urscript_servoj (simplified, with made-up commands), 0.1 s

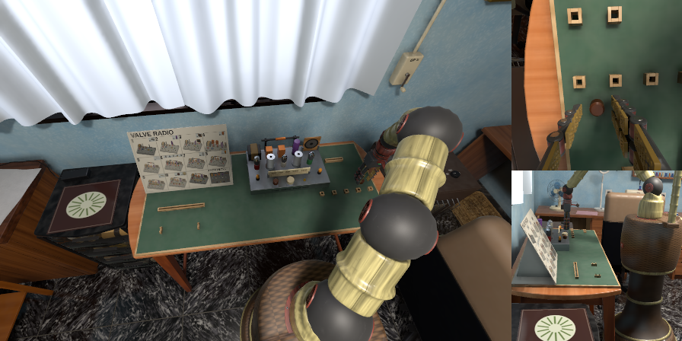R joints 45 39 31 69 0 40 -39, 507 -473 51, 0 0 -100, 11 99 0, 48. Torso joints 263. Base. Camera 47 169 960, 56 -13 -82, -23 -97 0
servoj([0.7844, 0.6868, 0.5394, 1.2060, 0.0071, 0.7058, -0.6813])
rq_move(162)
set_torso([0.263])
set_base([0.000, 0.000, 0.0000])

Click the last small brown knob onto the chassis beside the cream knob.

servoj([0.7825, 0.7099, 0.5432, 1.1932, 0.0070, 0.6901, -0.6756])
